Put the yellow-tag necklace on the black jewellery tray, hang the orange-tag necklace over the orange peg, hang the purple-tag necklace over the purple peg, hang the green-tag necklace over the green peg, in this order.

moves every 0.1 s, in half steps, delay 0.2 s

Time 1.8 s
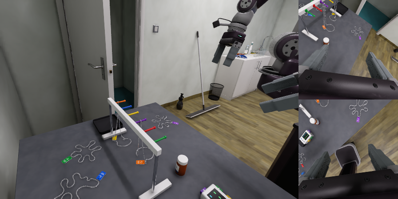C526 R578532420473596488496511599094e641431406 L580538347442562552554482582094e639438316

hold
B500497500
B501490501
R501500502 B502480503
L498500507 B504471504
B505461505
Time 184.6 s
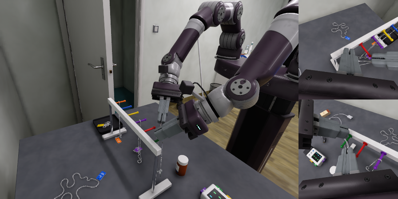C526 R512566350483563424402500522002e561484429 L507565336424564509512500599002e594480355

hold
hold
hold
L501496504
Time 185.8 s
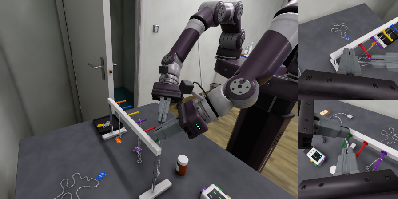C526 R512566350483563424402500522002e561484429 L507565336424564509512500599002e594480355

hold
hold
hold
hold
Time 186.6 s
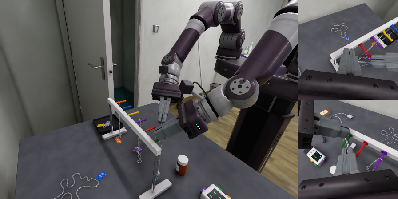C526 R512566350483563424402500522002e561484429 L507565336424564509512500599002e594480355

hold
hold
hold
hold
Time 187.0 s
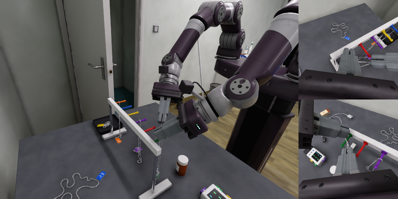C526 R512566350483563424402500522002e561484429 L507565336424564509512500599002e594480355

hold
hold
hold
hold
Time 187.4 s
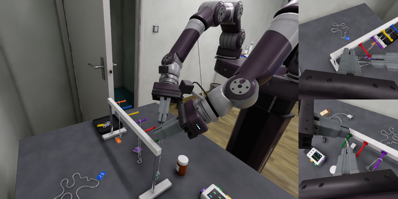C526 R512566350483563424402500522002e561484429 L507565336424564509512500599002e594480355

hold
hold
hold
hold
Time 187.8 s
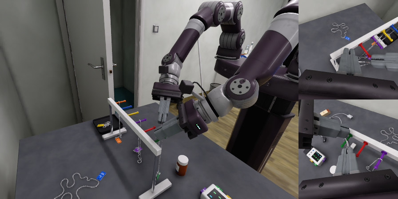C526 R512566350483563424402500522002e561484429 L507565336424564509512500599002e594480355

hold
hold
hold
hold
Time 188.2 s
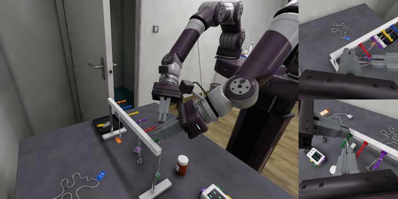C526 R512566350483563424402500522002e561484429 L507565336424564509512500599002e594480355

hold
hold
hold
hold
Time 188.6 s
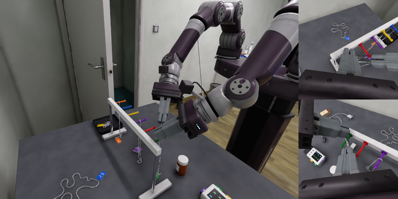C526 R512566350483563424402500522002e561484429 L507565336424564509512500599002e594480355

hold
hold
hold
hold
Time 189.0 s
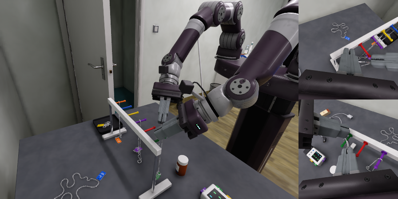C526 R512566350483563424402500522002e561484429 L507565336424564509512500599002e594480355

hold
hold
R501498504500500500520
hold
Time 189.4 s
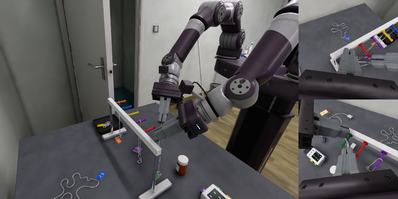C526 R512566350483563424402500522002e561484429 L507565336424564509512500599002e594480355

hold
R503498501
hold
hold
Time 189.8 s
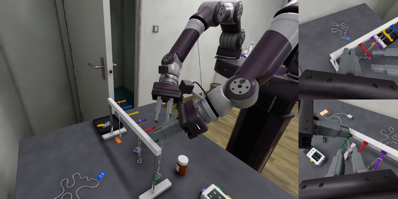C526 R512566350483563424402500522022e561484429 L507565336424564509512500599002e594480355

hold
R503492510
R506482517500500500508
R509468533
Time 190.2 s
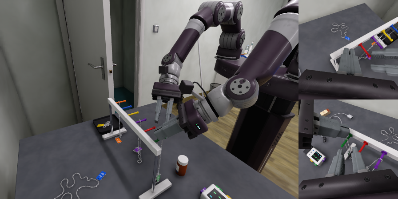C526 R512566351483563424402500522022e561484430 L507565336424564509512500599002e594480355

R512452549500500500515
R515442558
R515442560499498498505 L503498503500500500522
R513454546 L503496501
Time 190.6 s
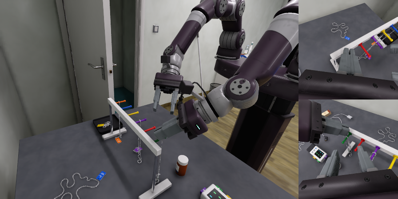C526 R514556360482563424403500523046e564473436 L507565336424564509512500599002e594480355

R508472531
R506486517 L501496502
hold
hold
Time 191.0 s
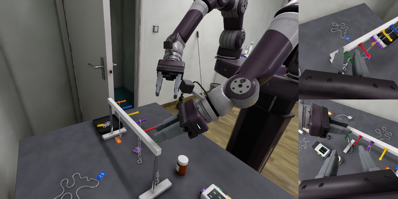C526 R515549368483563424402500522051e567466442 L507565336424564509512500599024e594479355

hold
hold
hold
hold
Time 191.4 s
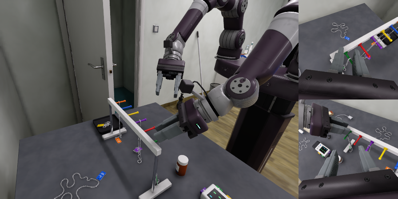C526 R515549368484563424402501522051e567466442 L507565336424564509512500599024e594479355

hold
hold
hold
hold
